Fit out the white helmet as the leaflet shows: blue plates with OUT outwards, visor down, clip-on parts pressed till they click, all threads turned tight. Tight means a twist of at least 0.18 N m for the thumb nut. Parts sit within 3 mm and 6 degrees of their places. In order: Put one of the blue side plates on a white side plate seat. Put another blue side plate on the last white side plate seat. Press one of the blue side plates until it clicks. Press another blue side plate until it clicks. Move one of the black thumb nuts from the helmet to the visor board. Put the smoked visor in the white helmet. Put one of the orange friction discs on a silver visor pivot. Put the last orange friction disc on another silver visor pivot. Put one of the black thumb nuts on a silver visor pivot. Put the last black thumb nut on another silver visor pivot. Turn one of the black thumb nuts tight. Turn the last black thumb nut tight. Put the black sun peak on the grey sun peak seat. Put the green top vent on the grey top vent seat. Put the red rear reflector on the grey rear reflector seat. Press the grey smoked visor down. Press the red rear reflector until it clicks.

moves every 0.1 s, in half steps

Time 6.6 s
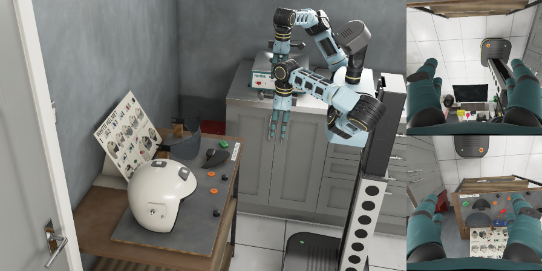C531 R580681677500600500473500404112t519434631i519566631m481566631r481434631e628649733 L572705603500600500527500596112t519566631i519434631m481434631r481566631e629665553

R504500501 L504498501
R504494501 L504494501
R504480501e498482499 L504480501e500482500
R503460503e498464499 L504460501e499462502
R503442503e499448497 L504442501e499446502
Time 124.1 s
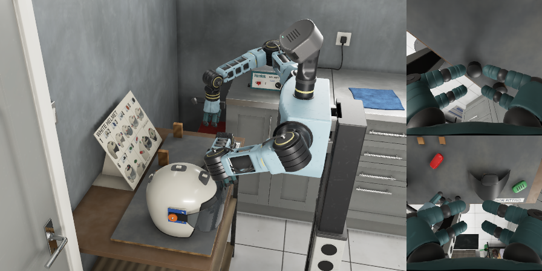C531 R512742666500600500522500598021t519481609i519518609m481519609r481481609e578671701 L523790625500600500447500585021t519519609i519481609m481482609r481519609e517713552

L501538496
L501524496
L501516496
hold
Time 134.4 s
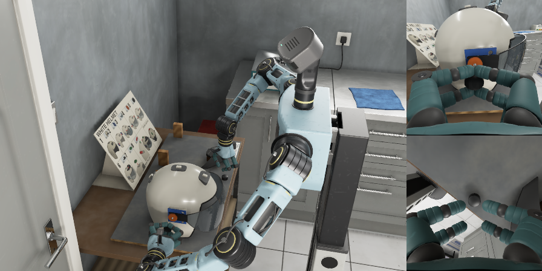C531 R526783642500600500446500584021t519481609i519518609m481519609r481481609e574687685 L473764533521500598597509479000t519506608i519493608m481493608r481506608e524721466

hold
hold
hold
hold
R504508499
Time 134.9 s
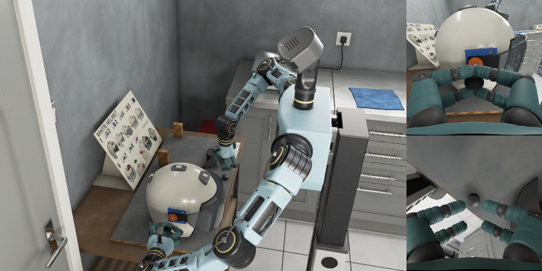C531 R525783643500600500446500584021t519481609i519518609m481519609r481481609e574687685 L473764533521500598597509479000t519506608i519493608m481493608r481506608e523721466

R504516499
R506532500
R506544502
R506554502
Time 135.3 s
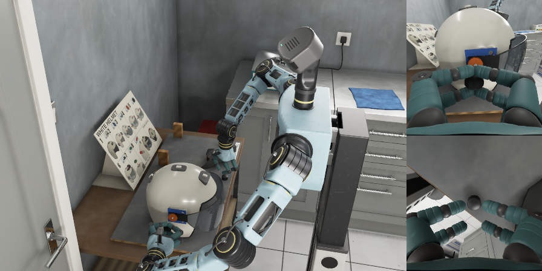C531 R526788643500600500446500584021t519481609i519518609m481519609r481481609e572688685 L473764533521500598597509479000t519506608i519493608m481493608r481506608e523721466

R506556502
R506548500
R504538499e493522495
R502524501
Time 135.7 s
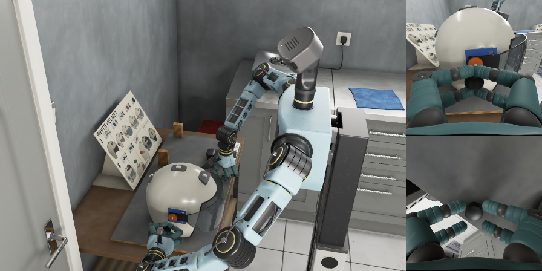C531 R527796643501600500446500584021t519481609i519518609m481519609r481481609e569691683 L473764533521500598597509479000t519506608i519493608m481493608r481506608e523721466

R503516499
R502508501
hold
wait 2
Rt500505500i500495500m500495500r500505500
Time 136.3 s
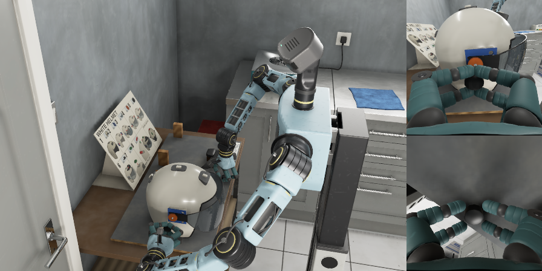C531 R526797643500600500446500584021t519481609i519518609m481519609r481481609e569693683 L473764533521500598597509479000t519506608i519493608m481493608r481506608e523721466

hold
Rt500505500i500495500m500495500
Rt500505500i500495500m500495500r500505500
Rt500505500i500495500m500495500r500505500
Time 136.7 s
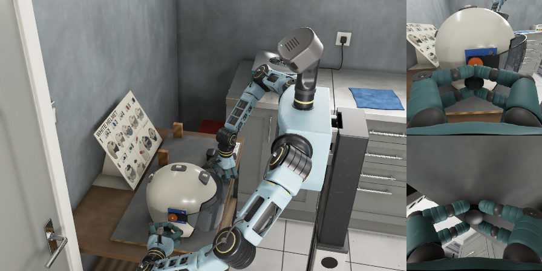C531 R527797643500600500446500584009t519487609i519513609m481513609r481486609e569693683 L473764533521500598597509479000t519506608i519493608m481493608r481506608e523721466

Rt500505500i500495500m500495500r500505500
Rt500505500i500495500m500495500r500505500
Rt500501500i500495500m500499500r500505500
Rt500499500i500495500m500501500r500505500
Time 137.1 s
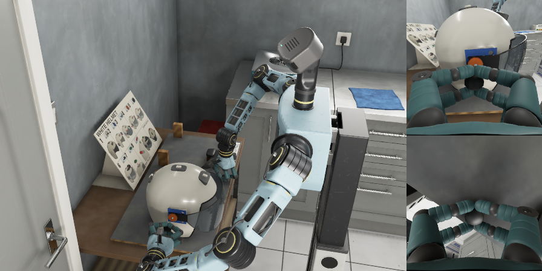C531 R527797643500600500446500584000t519492609i519508609m481509610r481492609e569693683 L473764533521500598597509479000t519506608i519493608m481493608r481506608e523721466

Rt500501499i500499499m500498499r500501499
Rt500504497i500497497m500494496r500502497
Rt500506496i500495495m500491494r500505495
Ri500494495
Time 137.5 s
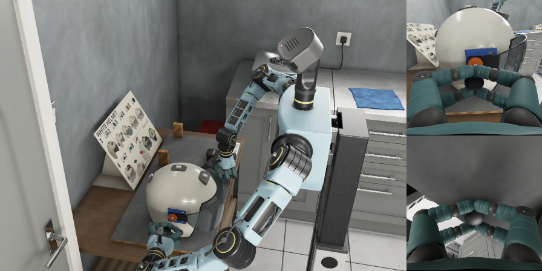C531 R527797643500600500446500584000t519493608i519507609m481507608r481493608e569693683 L473764533521500598597509479000t519506608i519493608m481493608r481506608e523721466

Rr500506496
hold
hold
R503494499
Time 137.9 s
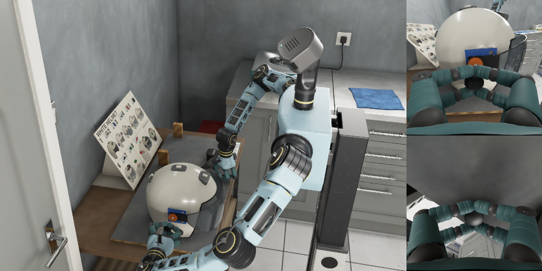C531 R527797643500600500446500584000t519493608i519506608m481507608r481493608e569693683 L473764533521500598597509479000t519506608i519493608m481493608r481506608e523721466

R501488498
R499478497496502499500
R495470496491504495500
R489464494483506489500
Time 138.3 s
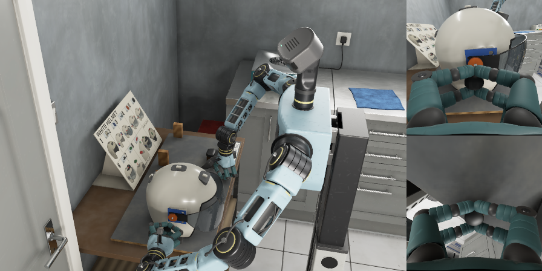C531 R526795643501600498447502585000t519493608i519506608m481507608r481493608e570692684 L473764533521500598597509479000t519506608i519493608m481493608r481506608e523721466

R484462490474510484500
R476464485464514481500
R467464479456518480500
R461464473447520481500
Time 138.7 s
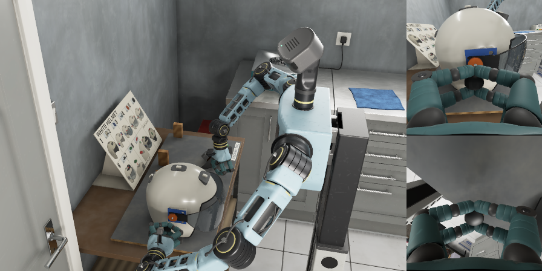C531 R523789640510598482453521586000t519494608i519506608m481507608r481493608e570690684 L473764533521500598597509479000t519506608i519493608m481493608r481506608e523721466

R456462469442522483500
R449460464435524487500
R446456461431526490500
R440454459426530492500
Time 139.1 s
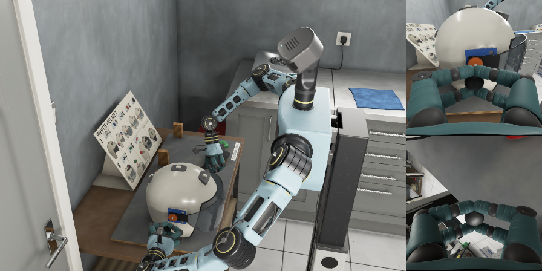C531 R516783634515585450467552579000t519494608i519506608m481507608r481493608e568693683 L473764533521500598597509479000t519506608i519493608m481493608r481506608e523721466

R439452458424532493500
R437452458420536496500
R435450457418538498500
R437450458415540499500
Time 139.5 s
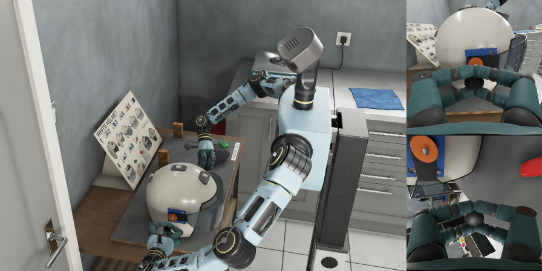C531 R507776628507561421480578559000t519494608i519506608m481507608r481493608e565700680 L473764533521500598597509479000t519506608i519493608m481493608r481506608e524721465

R439452458417540499500
R445458463423536500500
R452464468432532501500e484558462
R465472474447526500500
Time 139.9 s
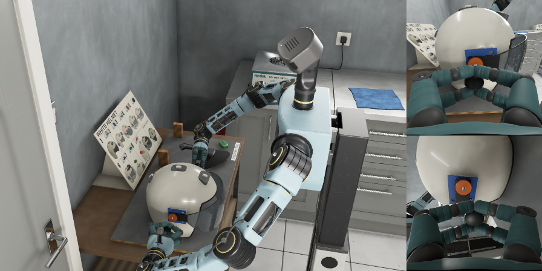C531 R495767620488518402490598519000t519494608i519506608m481507608r481493608e563710675 L473764533521500598597509479000t519506608i519493608m481493608r481506608e524721465

R475478482460520500500
R487488489
R496494494
hold
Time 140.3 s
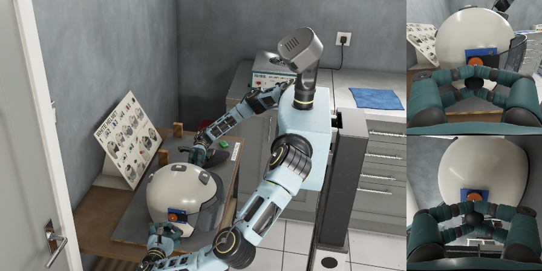C531 R492764618479501402491600503000t519494608i519506608m481507608r481493608e562714672 L473764533521500598597509479000t519506608i519493608m481493608r481506608e523721466

hold
hold
R502500494 L505498504
R500500489 L507500511
R499500478 L510500521
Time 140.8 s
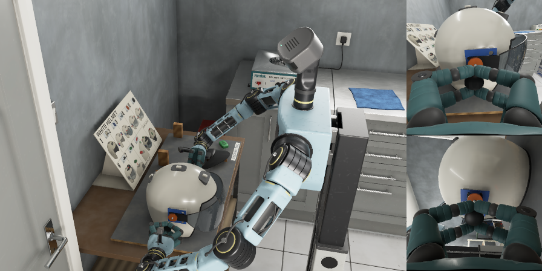C531 R491764618479500402491600502000t519494608i519506608m481507608r481493608e562714672 L473764534521499598597509479000t519506608i519493608m481493608r481506608e524721465

R498498471 L512500530497502501500
R497500467 L513500535
R497500467498502499500 L513500535
R498500471 L511500529
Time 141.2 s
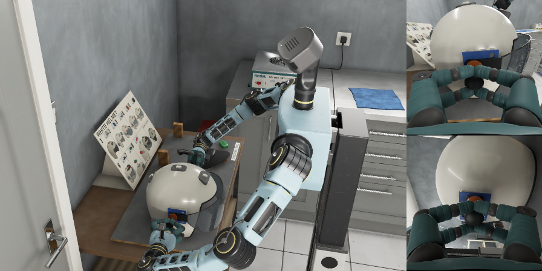C531 R491764613479500402491600502000t519494608i519506608m481507608r481493608e562715671 L475764539522501598597509478000t519506608i519493608m481493608r481506608e524722466

R499498478 L510500521
R500498487 L506500513
hold
hold
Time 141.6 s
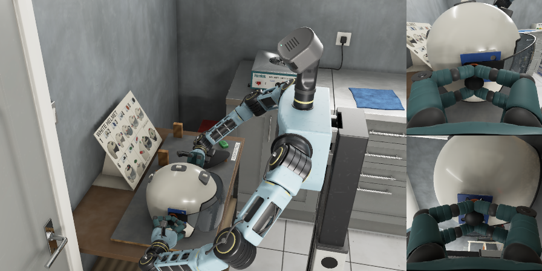C531 R490764610478500402492600501000t519494608i519506608m481507608r481493608e561716671 L475764542522501598597509478000t519506608i519493608m481493608r481506608e524722466

hold
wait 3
R501500498500498500500 L504498501
R499500497 L503498503
R499500496 L502498505
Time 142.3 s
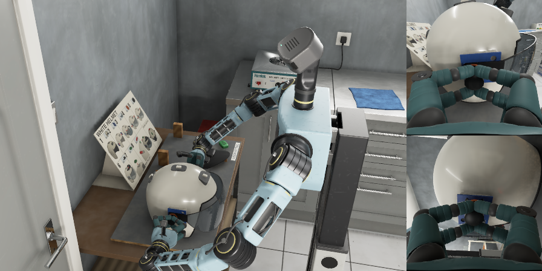C531 R490764610479499402492600501000t519494608i519506608m481507608r481493608e561716670 L475764542522501598597509478000t519506608i519493608m481493608r481506608e524722466

R498498493502498501500 L504498508
R501498492 L504498508
R501498492 L505498508
R500500494 L504498508
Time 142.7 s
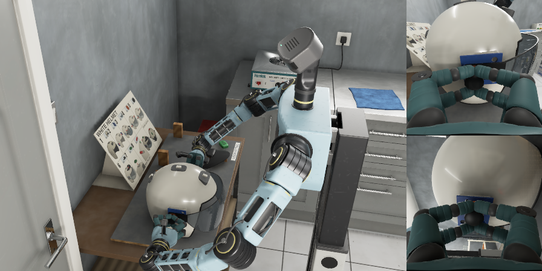C531 R490764609480500402492600502000t519494608i519506608m481507608r481493608e560716670 L476764543522501598597509478000t519506608i519493608m481494608r481506608e524722466

R500500494
L503500503
hold
hold
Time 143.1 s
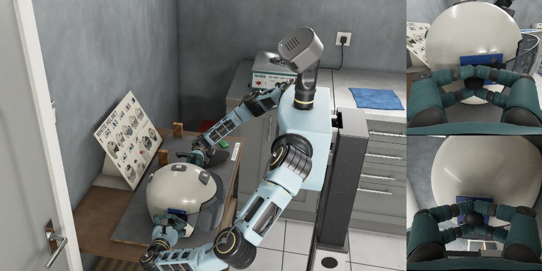C531 R490764608480500402491600502000t519494608i519506608m481507608r481493608e560716670 L476764544522501598597509478000t519506608i519493608m481494608r481506608e524723466

R501498496490500458500 L503500503510500542500
R501498496482500417500t500505497i500493495m500493495r500507495 L503500503520500584500t500495497i500507495m500507495r500493495
R501498496473500382500m500492495e483484500 L503500503529500619500m500508495
R501500498470500368500i500493495 L501500503532500633500
